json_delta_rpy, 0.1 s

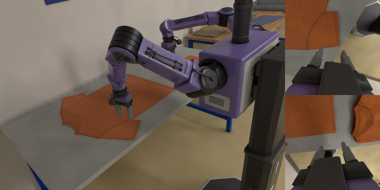R 556 -160 1022, 0 0 -100, 10 -100 1, 58. L 446 330 931, 1 0 -100, -97 -26 -1, 58. Base. Camera -321 838 1557, 67 -55 -50, -69 -71 -13

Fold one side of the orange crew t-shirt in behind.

{"right": {"position": {"x": 0.8, "y": 0.0, "z": -4.6}, "rotation": {"roll": 0.0, "pitch": 0.0, "yaw": 2.0}}, "left": {"position": {"x": 0.0, "y": 0.1, "z": -2.3}, "rotation": {"roll": 0.0, "pitch": 0.0, "yaw": -0.3}}}
